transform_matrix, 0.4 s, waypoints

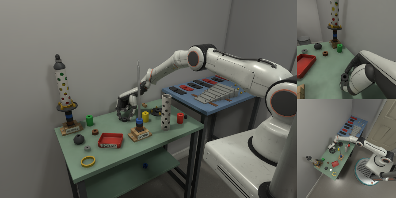R 752 305 745, -35 27 -90, 62 78 -1, 18, tips 21 39 177, 21 95 178, 9 62 105, -14 57 94, -30 56 84. Base. Camera -230 553 1330, 84 -34 -42, -38 -93 0
matrix: -0.702 0.621 -0.349 0.752 0.560 0.784 0.268 0.305 0.440 -0.007 -0.898 0.745; gripper: 0.018; thumb: 0.021 0.039 0.177; index: 0.021 0.095 0.178; middle: 0.009 0.062 0.105; ring: -0.014 0.057 0.094; little: -0.030 0.056 0.084
base: 0.000 0.000 0.000

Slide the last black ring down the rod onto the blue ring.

matrix: -0.702 0.624 -0.344 0.753 0.562 0.782 0.271 0.305 0.437 -0.003 -0.899 0.742; gripper: 0.000; thumb: 0.021 0.045 0.176; index: 0.022 0.086 0.177; middle: 0.009 0.062 0.104; ring: -0.014 0.057 0.093; little: -0.030 0.055 0.084
